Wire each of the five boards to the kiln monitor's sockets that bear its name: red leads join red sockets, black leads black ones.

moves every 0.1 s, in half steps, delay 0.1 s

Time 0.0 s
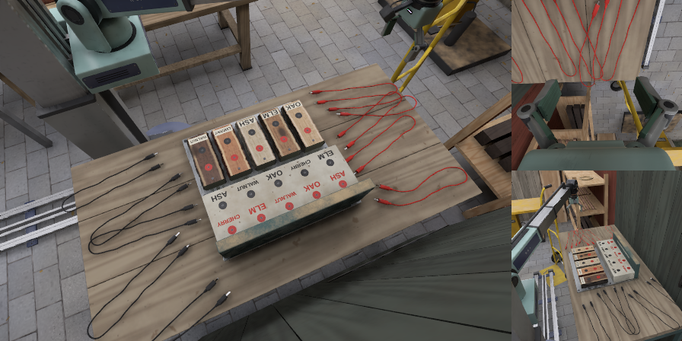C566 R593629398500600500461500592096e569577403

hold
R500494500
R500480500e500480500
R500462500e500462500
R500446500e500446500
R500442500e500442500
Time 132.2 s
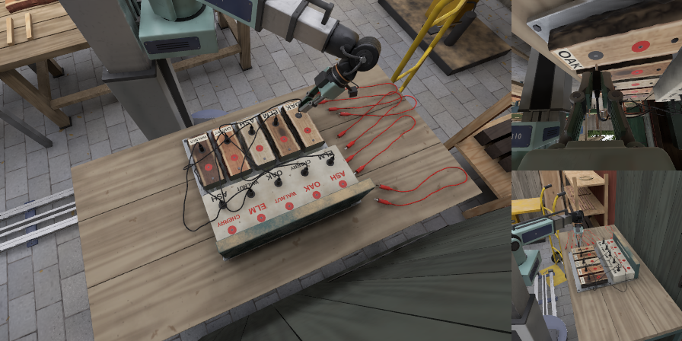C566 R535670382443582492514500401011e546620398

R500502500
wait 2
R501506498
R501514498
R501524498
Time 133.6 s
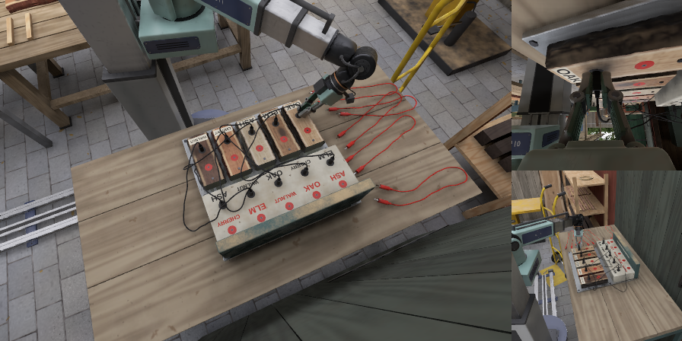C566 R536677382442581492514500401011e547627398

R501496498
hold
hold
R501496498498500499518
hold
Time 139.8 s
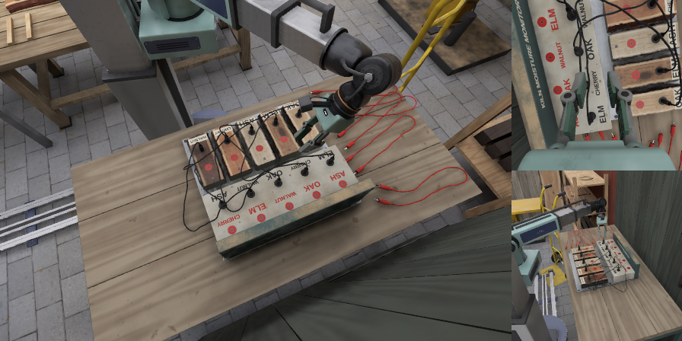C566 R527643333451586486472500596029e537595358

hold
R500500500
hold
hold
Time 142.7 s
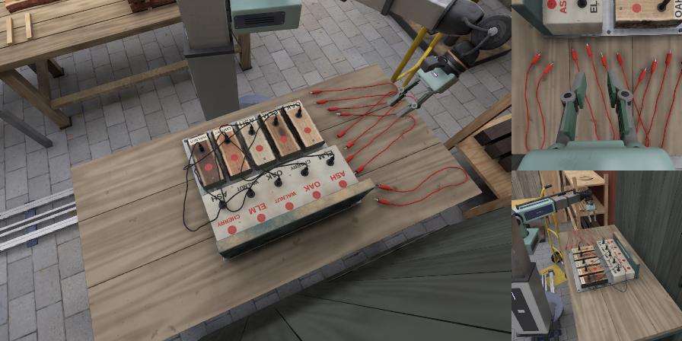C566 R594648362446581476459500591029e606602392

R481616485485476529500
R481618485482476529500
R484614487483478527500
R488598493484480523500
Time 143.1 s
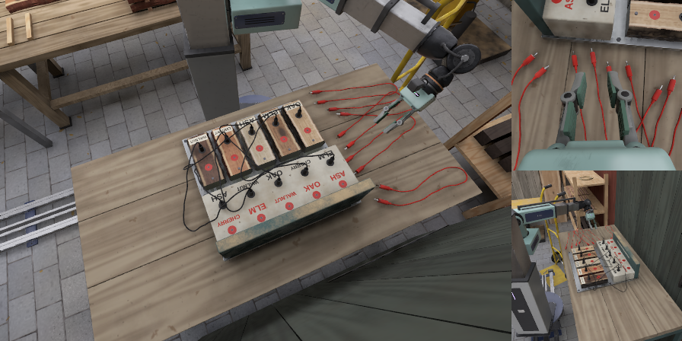C566 R592663359439571464449500586029e607623397

R492578494488484518500
R494548498491490511500
hold
hold
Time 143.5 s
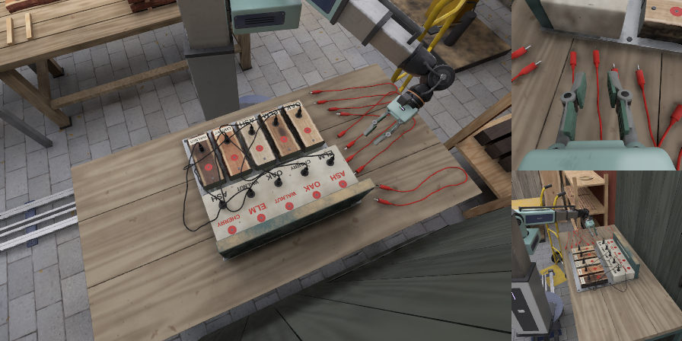C566 R590678358435559452440500580029e608640401

R500502500
hold
hold
R481506485
R460512470
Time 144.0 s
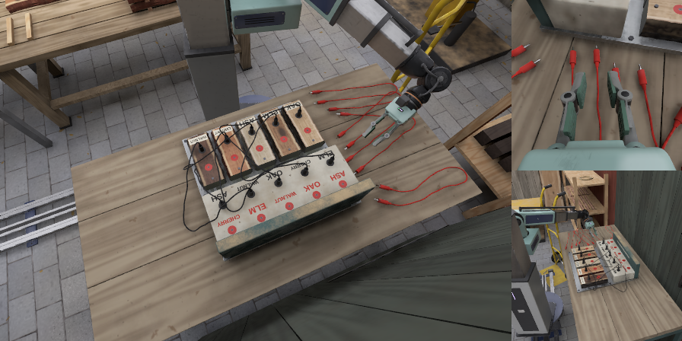C566 R589680358435557450439500579029e607641402

R444522458
R441528455500498500500
R446540459
R452548464
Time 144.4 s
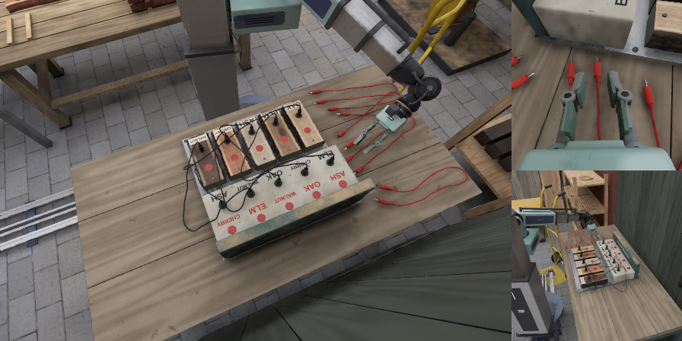C566 R581684351435557450439500579029e601643397

R464544474
R480536484
R491522492
hold
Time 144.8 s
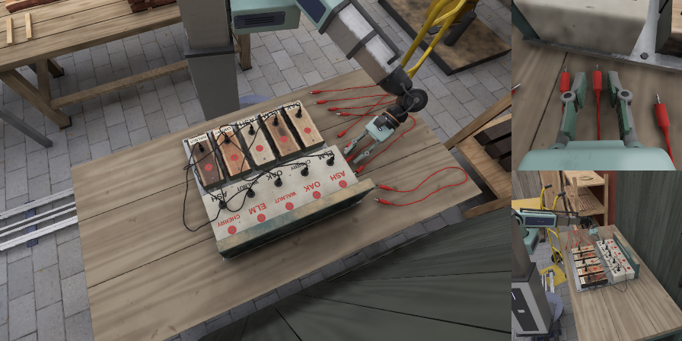C566 R576691347436557449438500579029e596649393

hold
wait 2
R500500500500500500471
hold
hold
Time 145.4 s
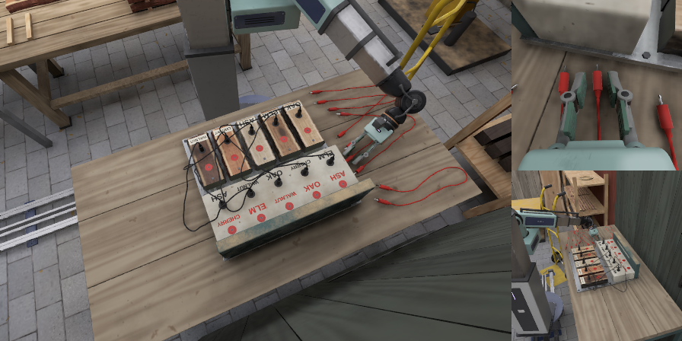C566 R576691347436557449438500579029e596650393

hold
hold
hold
R500488500503502497500
R500466497508506491500
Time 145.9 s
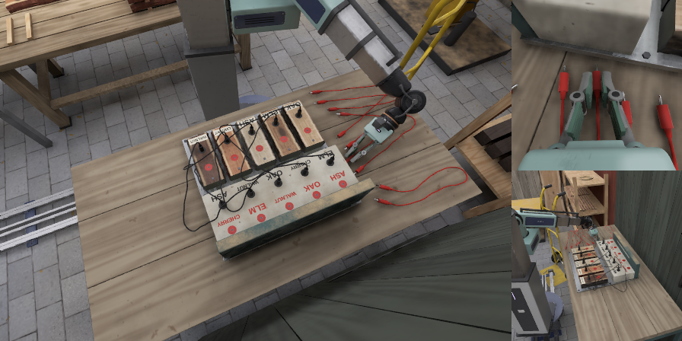C566 R576691347436557449438500579011e596650393

R499434494515512481500
R496404492520516472500
R494384488522520466500
R490372484523524462500
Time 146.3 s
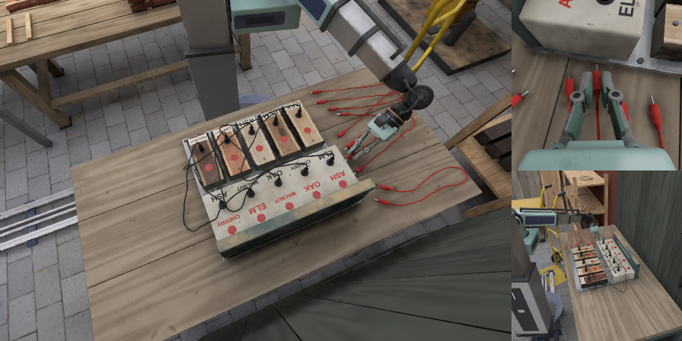C566 R576683346438566457443500582011e594639389

R485368477521526461500
R477366474521526461500
R469366468519528461500
R463366463517528460500
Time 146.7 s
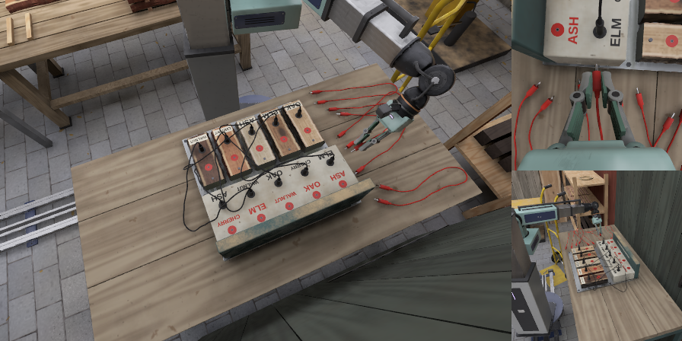C566 R573662343449582474454500589011e587614378

R453370457514530460500
R445374451514530460500
R434380445511532460500
R428388440509532461500
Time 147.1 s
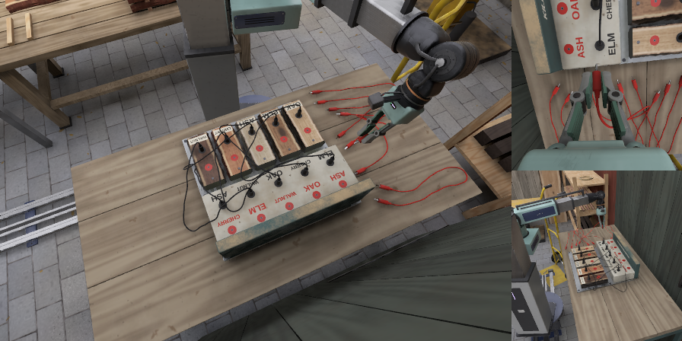C566 R568644338464592487467500595011e573590365

R419398435506534461500
R415410434506534461500
R410424430503536461500
R407438430502536463500
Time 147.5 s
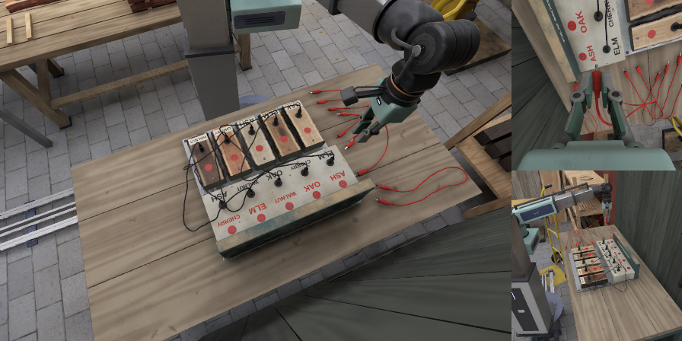C566 R555624327487599498488500599011e554573351

R407456430499536463500
R407474433497536462500
R411496436496536463500
R416516442493538464500
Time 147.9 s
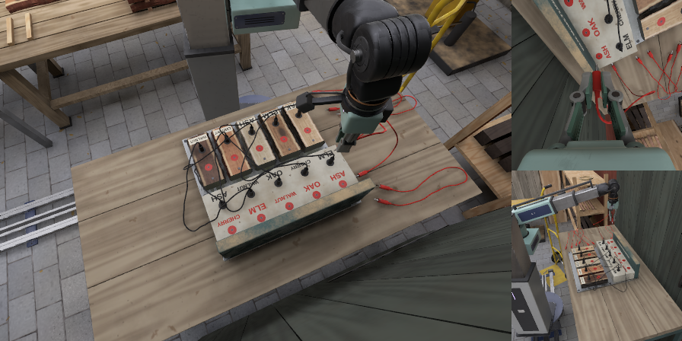C566 R542616317505600500505500600011e531565339

R422538447492538465500
R430560454489540466500
R438580463488540467500
R447602470487542469500
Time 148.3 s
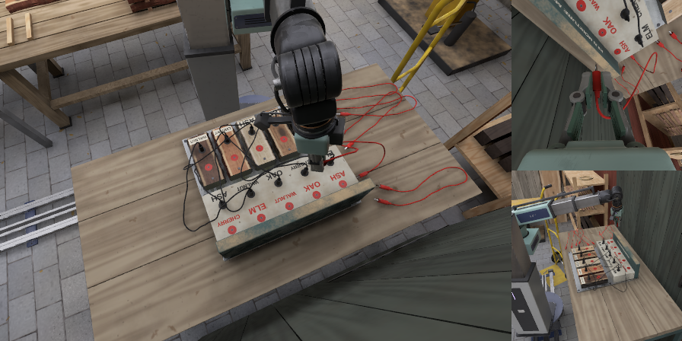C566 R527620306527596492528500596011e511571335

R458620479486540473500
R469636488484540475500
R478644495485538477500
R484648500485536480500
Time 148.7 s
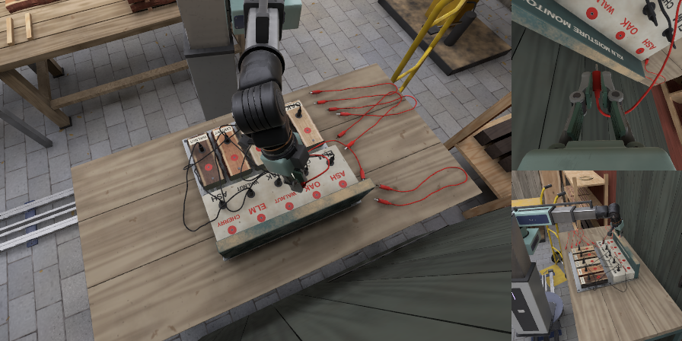C566 R521636302538590480547500588011e499590339

R489632504487532484500
R493606505490524490500
R496570505493516492500
R499538502
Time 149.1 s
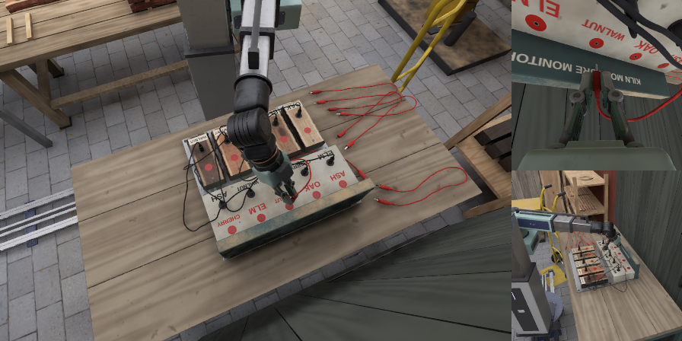C566 R518660302543583464564500577011e495612347

R500518500498504499500
hold
hold
hold
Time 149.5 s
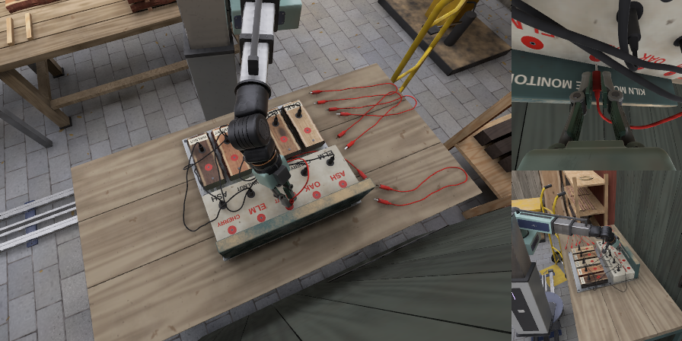C566 R518665302543582461567500574011e495616349

R500506503
R500514503
R500524503
R500532500
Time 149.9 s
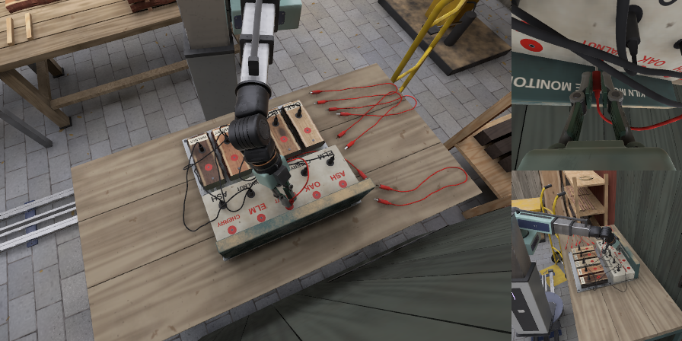C566 R518666302543582461567500574011e495617349

R500536500
R500536500
R500530500
hold
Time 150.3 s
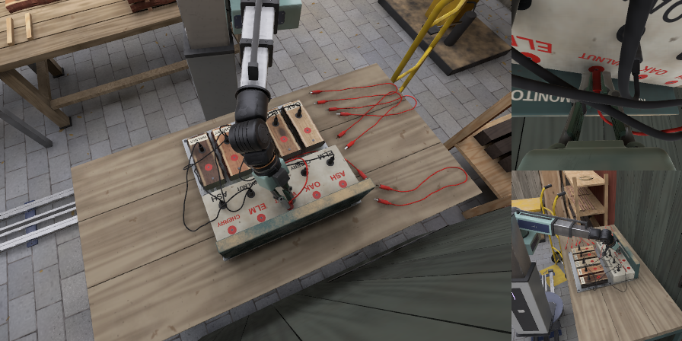C566 R518670302543581461567500574011e495621349

R501514498
R501500498
R501496498
hold
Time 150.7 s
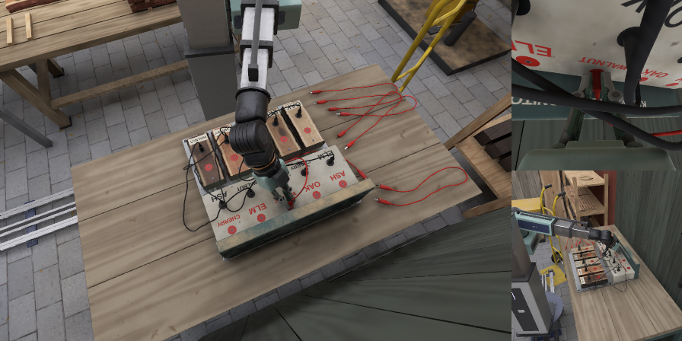C566 R518671302543581461567500574011e495622349

hold
hold
R500496500500500500518
hold
hold
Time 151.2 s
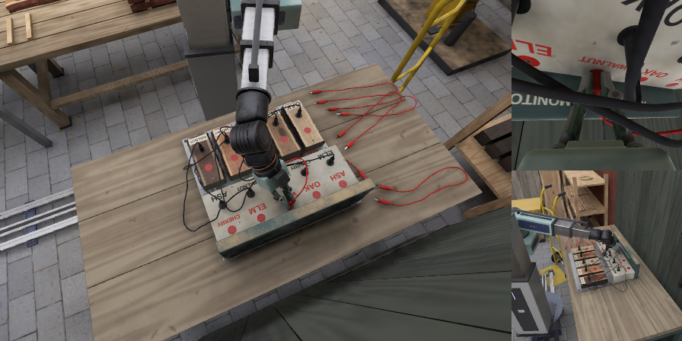C566 R518671302543582462567500574011e495622349

hold
hold
hold
R496490505503498503500
R487468513507496508500
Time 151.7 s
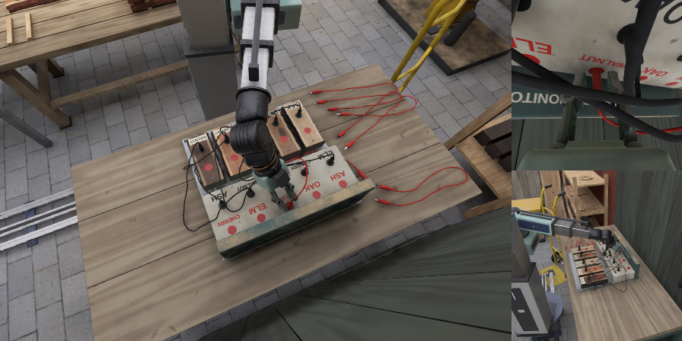C566 R518671302543582462567500574029e495621349

R481440521513490516500
R479412529520484523500
R489398530525480530500
R504394527526478534500
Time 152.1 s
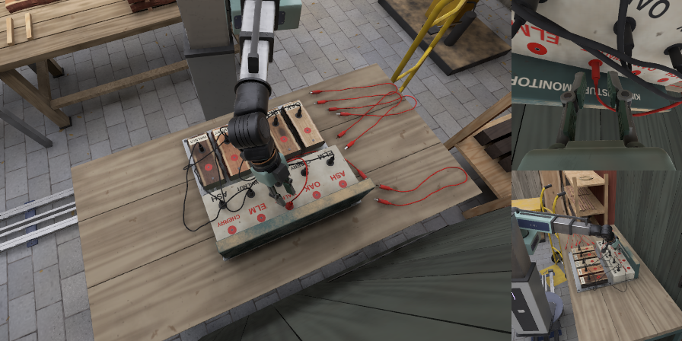C566 R516665304540585466564500577029e495612348

R525400520527476537500
R543410517526474538500
R560424515524474537500
R574438513521474538500
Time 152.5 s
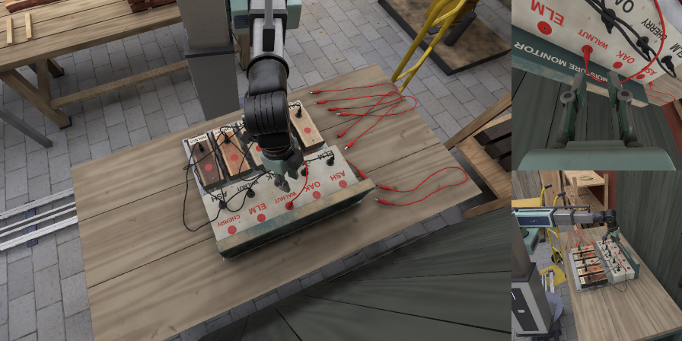C566 R518647309523596485553500585029e505594342

R586454515521474538500
R596470518518472538500
R604486524517472539500
R610500529514472540500
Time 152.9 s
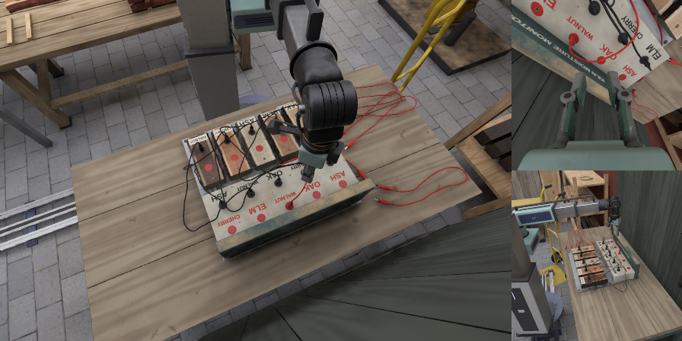C566 R531638311503600498540500592029e525585337

R613514535514472540500
R615528539513472538500
R616542544510470539500
R615552549509470540500
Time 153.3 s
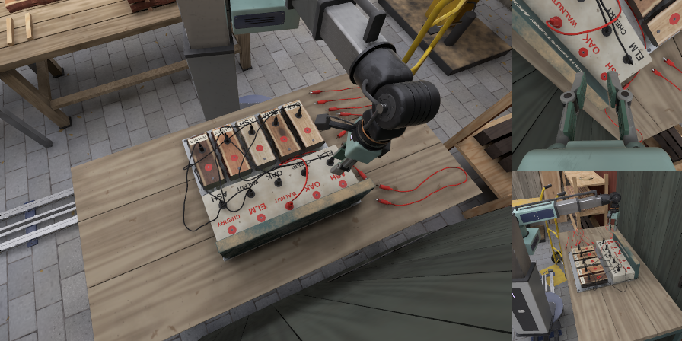C566 R548640317481598505524500597029e552587338

R615560552506470541500
R611568553504470539500
R607576552503468538500
R604580550501468537500
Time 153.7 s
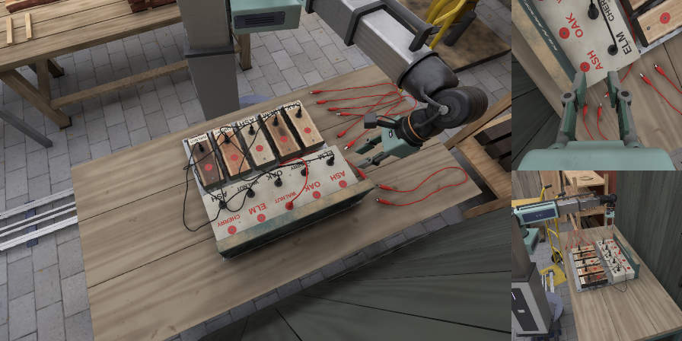C566 R564647324461592504510500600029e579598345

R600584547500468538500
R597584542498468537500
R590584534497466536500
R584580526495464535500
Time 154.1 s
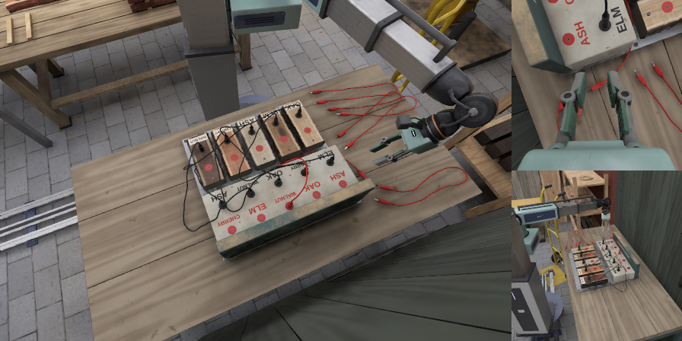C566 R583662333440580494490500599029e602615357

R575574519494464533500
R562568512489464532500
R549558506490466528500
R532546502492470522500
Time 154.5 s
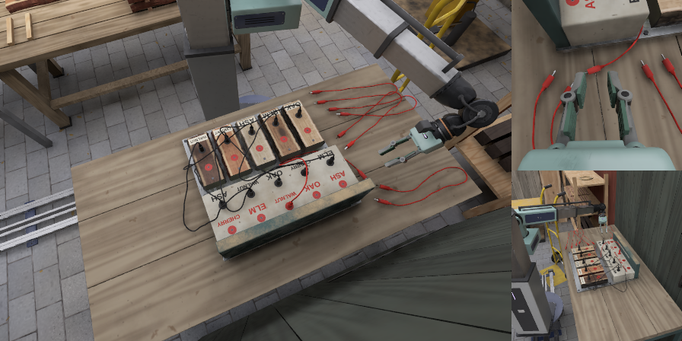C566 R595674337429567478470500596029e619632367

R517528501495478516500
R507514501
R503506500497494503500
hold
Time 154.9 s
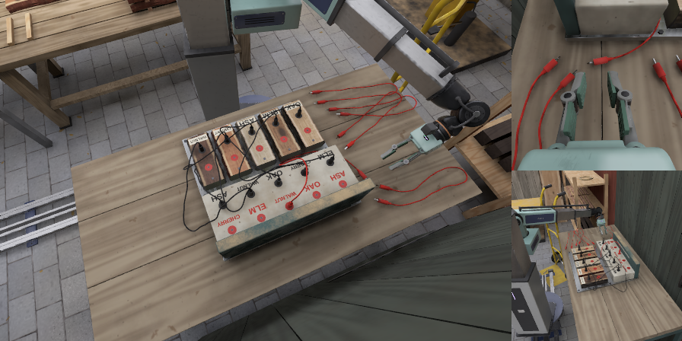C566 R599680337426557465458500591029e624642374

hold
hold
R483502499500484500500
R464504497500468500500
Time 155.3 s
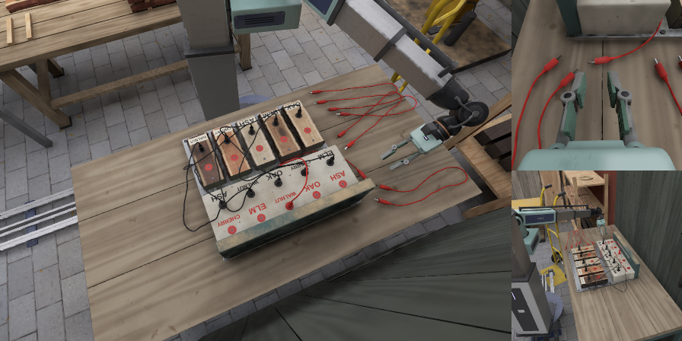C566 R600680337426557464456500590029e624642374

R451506497500454500500
R451506497500450500500
R457508496500448500500
R460508496500448500500
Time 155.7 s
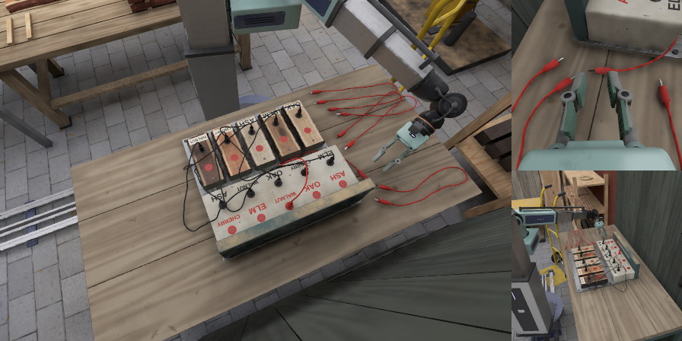C566 R593681336435557450439500579029e613642382

R464508497500446500500
R468506498500446500500
R471506497500446500500
R474508497500448500500
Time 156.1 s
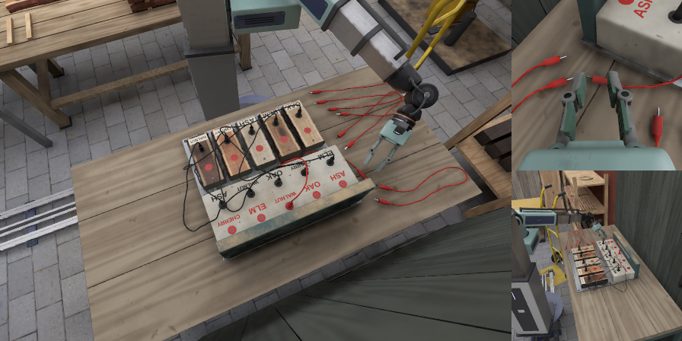C566 R587683336452557434419500558029e598643391

R478508498500448500500
R483508499500448500500
R486508499500448500500
R488510498500448500500
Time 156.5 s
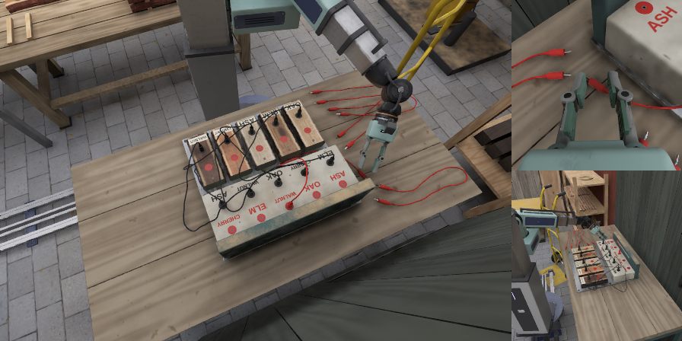C566 R583684335476557422404500529029e583643397

R490508497500448500500
R493510499498448499500
R493510499501446498500
R496512499501448498500
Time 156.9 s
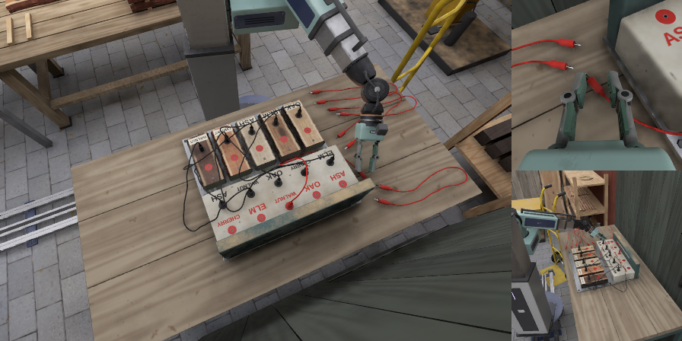C566 R582686335499557418400500501029e570644400

R498516499500450500500
R500522497498456499500
R498524496498468499500
R498524496
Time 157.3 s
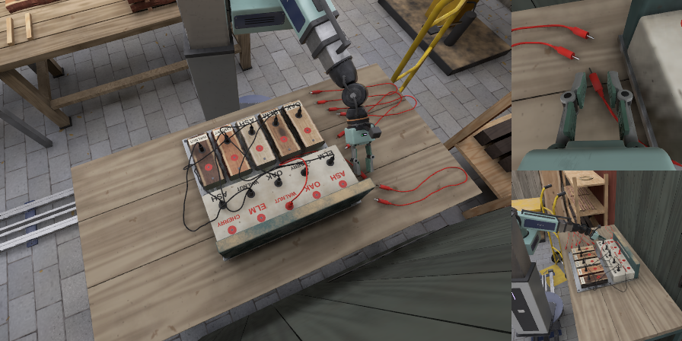C566 R581689334521558421403500474029e558646399

R500518497
hold
hold
hold
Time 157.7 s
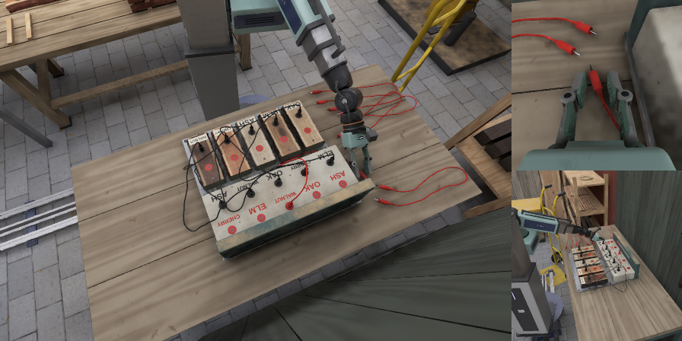C566 R581691334526557422405500469029e555649398

R500500500
hold
R500500500500500500470
hold
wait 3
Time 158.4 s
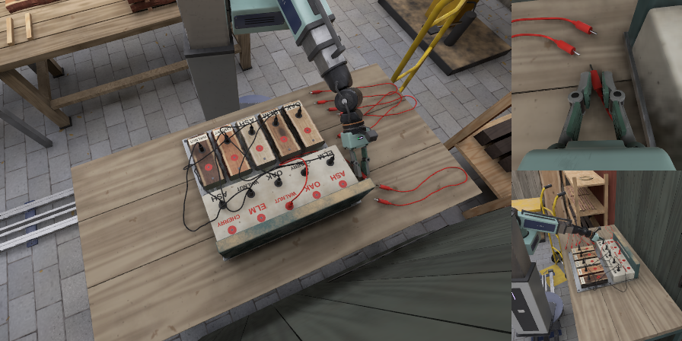C566 R581691334525557422405500469015e555649398

hold
R500488500503504503500
R501466498507512503500
R497432500515520504500
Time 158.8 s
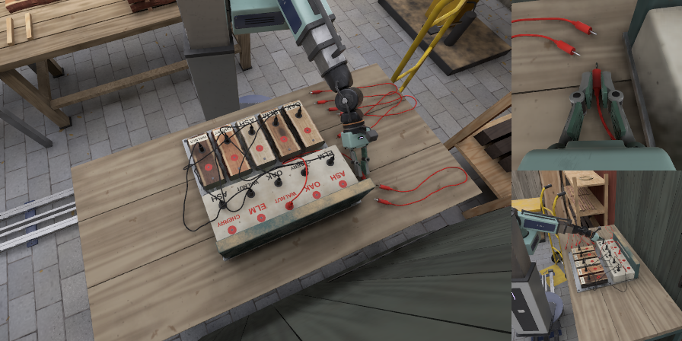C566 R581691334524558422405500470011e555648398

R492400504523528506500
R480380509529534505500
R467370515533538504500
R452370515534538502500
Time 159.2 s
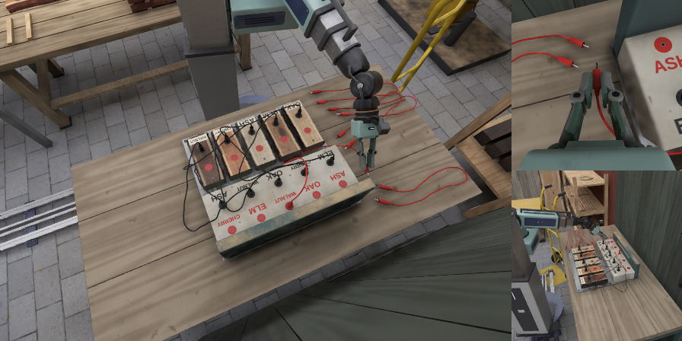C566 R580678334513566426402500483011e560633396

R436374515533538501500
R421380516534538499500
R406388514534538499500
R395396513534538496500
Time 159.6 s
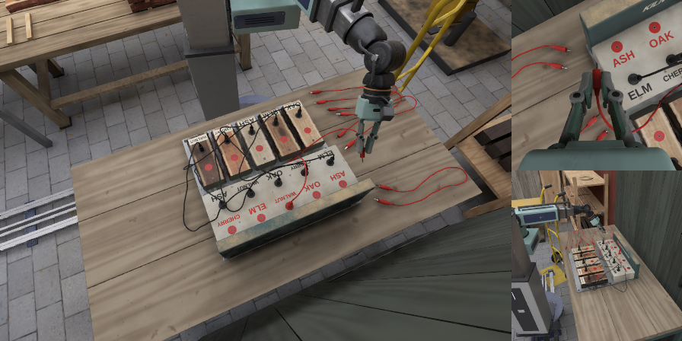C566 R569655337497581441400501506011e559611393

R386406511533536494500
R377416509532536492500
R371426507532534492500
R365436505532534492500
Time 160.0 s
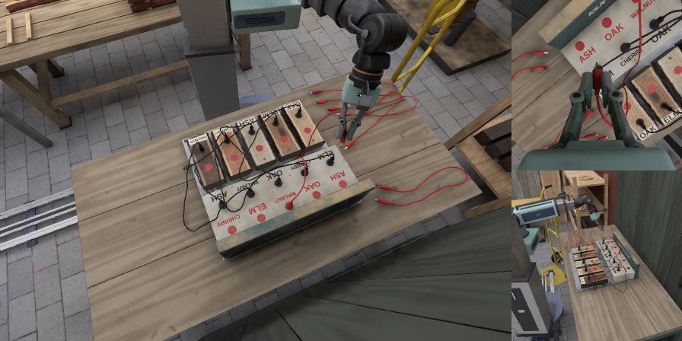C566 R554641338490589456403501524011e549593386

R359444502530532491500
R356454500530530488500
R355462499528530487500
R353470497528530487500
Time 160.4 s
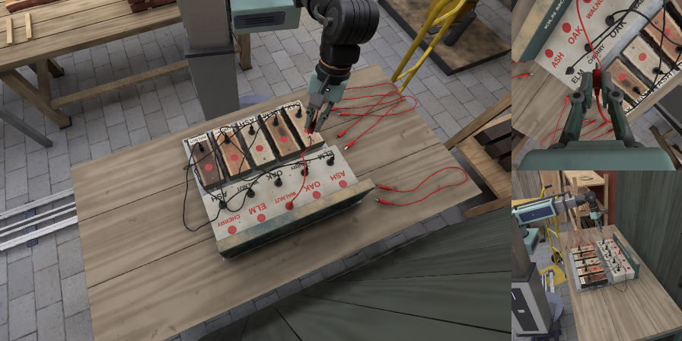C566 R529631338489597476409501542011e532582377

R353478495528530484500
R353488495528528484500
R353496492528528481500
R354506490526528480500
